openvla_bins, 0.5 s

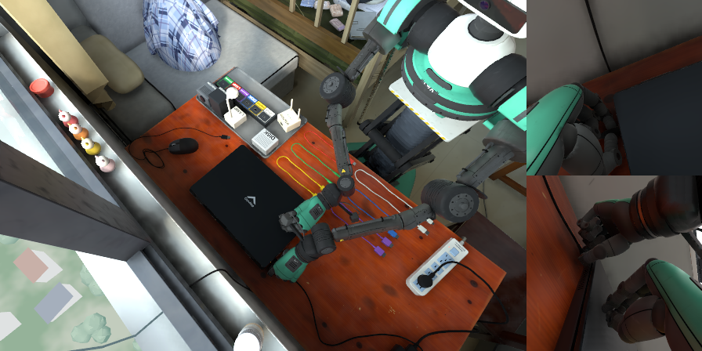R 77 161 845, -67 32 67, -46 53 -71, 0, tips 12 43 122, 21 50 126, 3 51 125, -13 51 122, -28 53 109. L 44 274 841, -18 24 96, 63 -72 29, 0, tips 14 -39 104, 19 -57 107, 7 -45 63, -11 -43 56, -22 -42 51. Base. Camera 878, -3 -41 -91

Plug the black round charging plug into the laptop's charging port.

128 128 128 128 128 128 0 128 128 128 128 128 128 128 128 128 128 128 128 128 128 128 129 130 127 128 128 127 1 123 144 143 123 111 145 128 128 128 128 128 128 128 128 128 128 128 128
